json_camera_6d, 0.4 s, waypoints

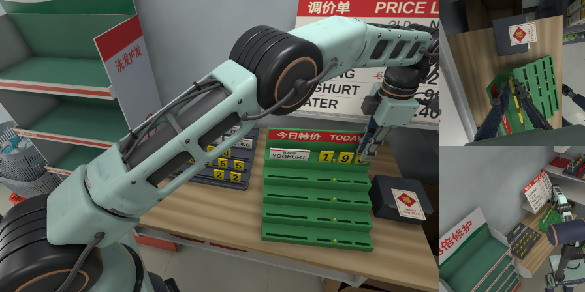R 394 15 635, 6 73 69, -13 69 -72, 15. Base. Camera 658, -5 -73 -68
{"arm": {"position": [0.394, 0.015, 0.635], "rotation": [0.989, 0.049, -0.138, -0.134, 0.686, -0.715], "gripper": 0.015}, "base": [0.000, 0.000, 0.000]}

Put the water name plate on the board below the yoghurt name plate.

{"arm": {"position": [0.370, -0.043, 0.587], "rotation": [0.988, 0.051, -0.142, -0.138, 0.687, -0.714], "gripper": 0.015}, "base": [0.000, 0.000, 0.000]}
